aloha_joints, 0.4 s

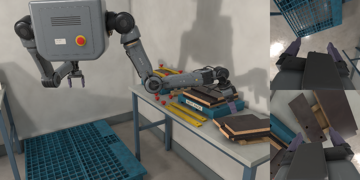R joints -2 18 85 82 0 -79 13, 57 -816 980, -3 -37 -93, -99 13 -2, 94. L joints 17 -1 -5 86 3 -102 2, 525 214 977, 0 0 -100, 0 -100 0, 94. Torso joints 612. Base. Camera -1071 -361 1501, 94 7 -34, 6 -100 -5
[0.288, -0.013, -0.081, 1.497, 0.055, -1.785, 0.028, 1.00, -0.036, 0.312, 1.486, 1.439, -0.002, -1.374, 0.229, 1.00, 0.612, 0.000, 0.000, 0.000]

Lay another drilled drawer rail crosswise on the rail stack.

[0.289, -0.012, -0.082, 1.497, 0.055, -1.786, 0.028, 1.00, -0.017, 0.372, 1.856, 1.335, -0.318, -1.336, -0.101, 1.00, 0.612, 0.000, 0.000, 0.000]
